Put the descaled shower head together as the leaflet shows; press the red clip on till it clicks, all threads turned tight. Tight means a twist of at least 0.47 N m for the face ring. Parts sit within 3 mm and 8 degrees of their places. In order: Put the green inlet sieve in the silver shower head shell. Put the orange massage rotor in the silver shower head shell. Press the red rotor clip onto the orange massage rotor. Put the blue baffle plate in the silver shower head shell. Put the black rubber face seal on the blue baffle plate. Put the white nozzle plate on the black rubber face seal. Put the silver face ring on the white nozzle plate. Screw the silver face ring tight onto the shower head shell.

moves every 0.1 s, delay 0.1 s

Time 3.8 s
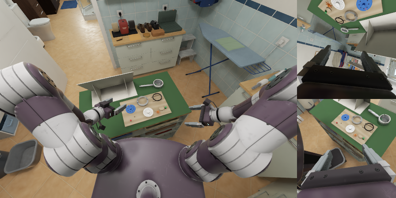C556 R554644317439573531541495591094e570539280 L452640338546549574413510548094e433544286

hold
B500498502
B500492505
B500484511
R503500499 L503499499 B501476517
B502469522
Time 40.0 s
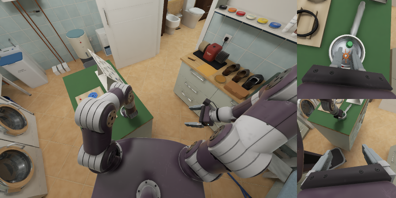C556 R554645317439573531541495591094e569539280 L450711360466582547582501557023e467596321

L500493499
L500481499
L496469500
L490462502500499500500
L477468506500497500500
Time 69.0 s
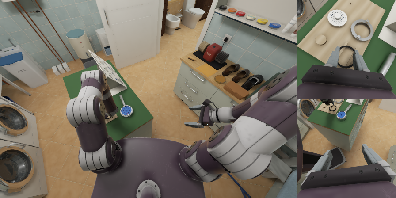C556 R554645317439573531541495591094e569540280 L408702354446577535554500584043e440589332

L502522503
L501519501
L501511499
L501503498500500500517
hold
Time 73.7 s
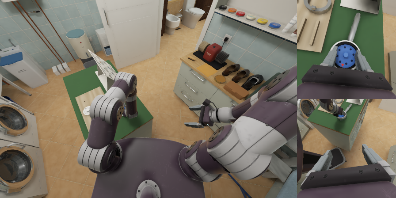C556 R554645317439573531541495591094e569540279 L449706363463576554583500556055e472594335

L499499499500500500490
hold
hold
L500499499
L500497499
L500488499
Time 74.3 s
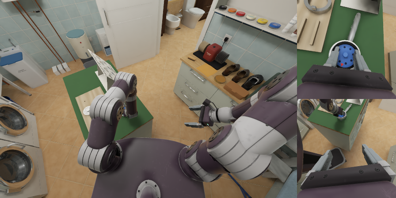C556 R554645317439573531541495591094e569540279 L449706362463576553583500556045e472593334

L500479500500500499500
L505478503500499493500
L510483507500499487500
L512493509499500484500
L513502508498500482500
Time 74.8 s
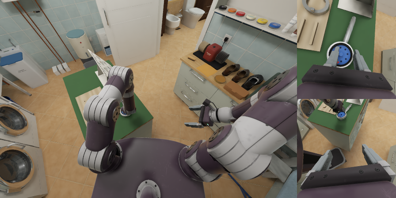C556 R554645317439573531541495591094e569540280 L453698365475581553581488557045e467582332

L512505507497499481500
L511503505496499481500
L507501502494499482500
L502499498492499483500
L491500494489498485500
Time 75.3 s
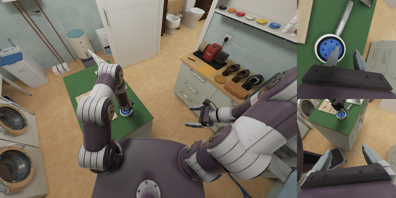C556 R554645317439573531541495591094e569540279 L458699367502589545573468560045e456579332

L479501490487497488500
L463503487486496495500
L451504486486495501500
L446504488489494505500
L446503490492494509500
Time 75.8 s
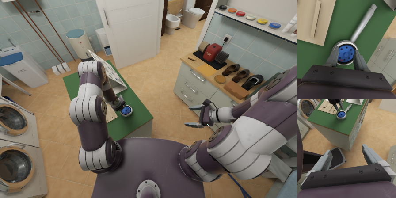C557 R554645317439573531541495591094e569540279 L438701361506597524565478572045e438577333

L456502493495495509500e484504490
Re501500501 L468500496498496507500e493507482
L474500499499497506500
Re503499502 L475500499499497506500e503516466
L467500498499496508500
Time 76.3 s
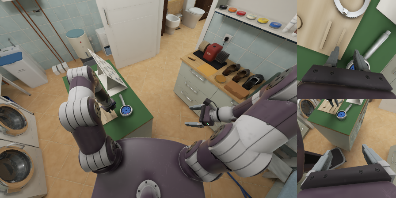C556 R554644317439573531541495591094e570538280 L420701359492598519562490578045e433580323

L455499498501495512500
L444499500502494515500
L441499501504493516500
L442497503506493516500
L443496504507494517500
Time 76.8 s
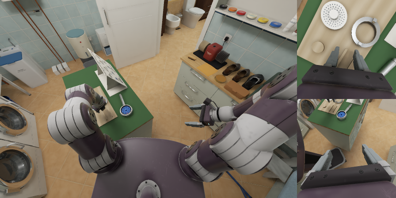C556 R554643317439573531541495591094e570538280 L392700360467592521554500584045e430592310

Re501500500 L445496505509495517500e493525488
L448496506510495516500
Re501500500 L456496507510496514500e494525492
L466496505508497511500
L479497503505498508500
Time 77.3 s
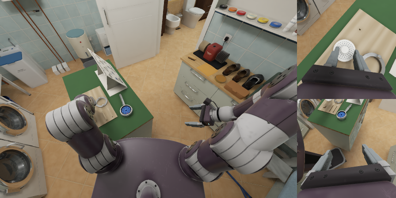C556 R554643317439573531541495591094e570538280 L367699363444577530547500588045e426604305

L492498500
hold
hold
hold
hold
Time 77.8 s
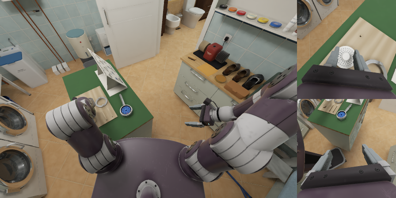C556 R554643317439573531541495591094e570538280 L365699363441575531546500589045e426606304

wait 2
Re501500500 L501507501e498505504
Re502500500 L501515503e496511507
Re502500501 L501518502e496513507
L501515500e497510505
Re501500500 L501509499e498506502
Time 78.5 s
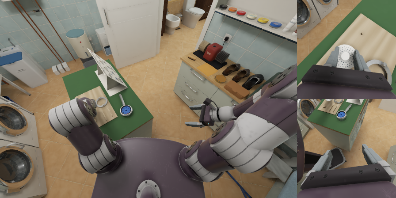C556 R554644317439573531541495591094e571538280 L365706364441575530546500589045e425611307

Le500502500
hold
L500499499501500500460
L500499499501500500460
L500499499500500500460
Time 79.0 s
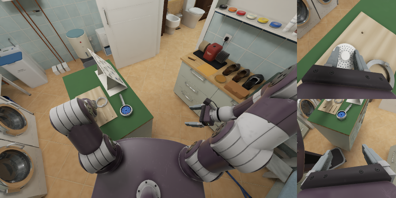C556 R554644317439573531541495591094e570538280 L365707364441574531546499589027e425612307

L501499499500500500490
L500499499500500500490
L500499499500500500490
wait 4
L501487499
Re499500500 L502475499500501500500e501475500
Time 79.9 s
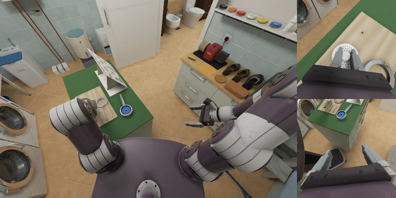C556 R554644317439573531541495591094e571538280 L365706364441574531546500589027e425610307

Re498500500 L511468499500502500500e504465501
Re498500499 L523468498500503500500e509462500
Re498500499 L537478498499505499500e515468500
Re498500499 L548491498498506498500e519476502
Re498500499 L553498499498507498500e521482504
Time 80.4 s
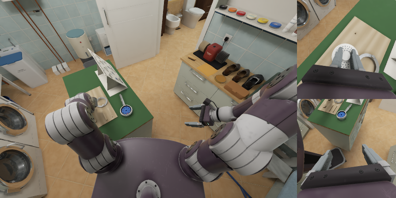C556 R554644317439573531541495591094e570539280 L377694364443575534551500586027e431594307

Re498500499 L554500499499508498500e521483506
L555500498499508498500
L555499498499508498500
L554499498499508498500
L554499498499508498500
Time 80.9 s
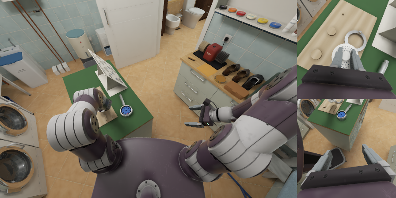C556 R554645317439573531541495591094e570539280 L405694363450577540562500578027e444588307

L554500498499508498500
L554499499498508498500
L554499499498508498500
L553500499499508498500
L549503499499507498500
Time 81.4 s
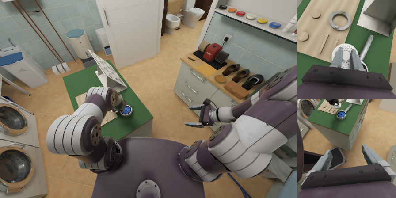C556 R554645317439573531541495591094e569539280 L434693362458579544573501569027e457585307

L542507499499506498500
L526513499500504498500
L510517499
L501512499
hold
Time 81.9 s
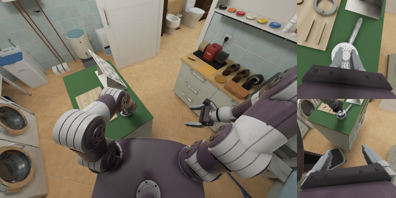C556 R554645317439573531541495591094e569539280 L448700362462580546577500564027e463590308

hold
L500499499
hold
hold
hold
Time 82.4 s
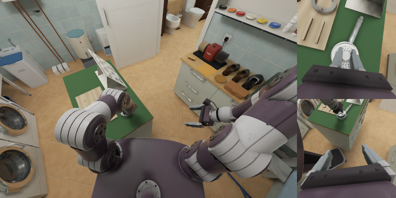C556 R554645317439573531541495591094e569539280 L449700362463580547577499563027e463590308

hold
hold
L499500500
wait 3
L499501500
L499503500499500500500
L499504500e501502506
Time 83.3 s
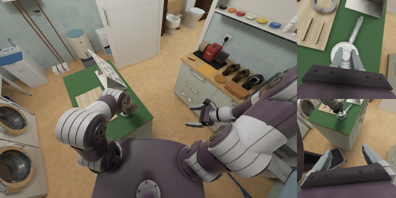C556 R554645317439573531541495591094e569539280 L448701363463580546577499563027e463591309

L499504500e501502506
L499502500e501502505
L498501501e500501504
L499500501502500501500e502503503
L499500500504501503500e504505501
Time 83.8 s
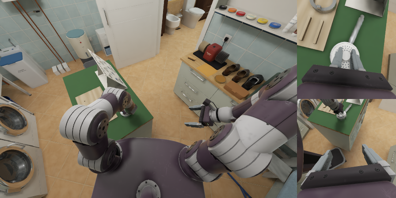C556 R554645317439573531541495591094e570540280 L448703363463581546577500563027e464592311

L500500499504501503500
L500500498504500502500e505505501
L500501498503500502500
L500501499502500502500e505505503
L500501499502500502500e504503504
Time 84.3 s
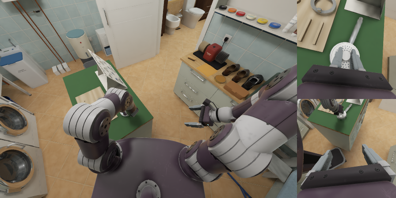C556 R554645317439573531541495591094e570540280 L448704363459576551578499563027e466595312

Re500500501 Le503501505
hold
L499501499
hold
hold
L499500499
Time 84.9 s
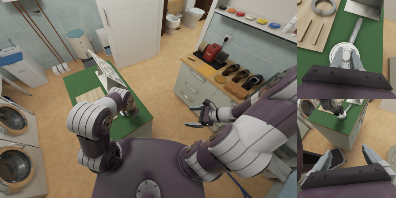C556 R554645317439573531541495591094e570540280 L448704363458574552578500563027e467595313

L499500499499500499511
L499499499
L499499499500500500500
hold
L500498499
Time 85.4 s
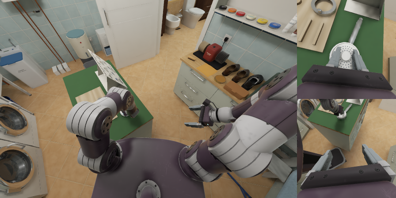C556 R554645317439573531541495591094e570540280 L448704363458575552578500563038e467595313

L500488499
L499479499500498499500
L496479497499492498500
L493486495498486498500
L492493494497483497500
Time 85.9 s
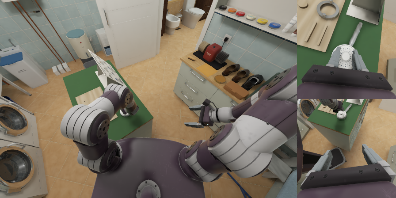C556 R554645317439573531541495591094e570540280 L447696362455576547571499571038e467587313

L492498494497482497500
L492501494497482497500
L492501493498482497500
L491501493498482496500
L491501493497482495500
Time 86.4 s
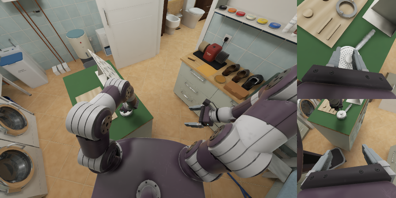C556 R554645317439573531541495591094e570540280 L443696359448581527544498590038e466585319

L490501493497482495500
L488501493498483494500
L486502494498483493500
L484502495498483492500
L482502497499484492500
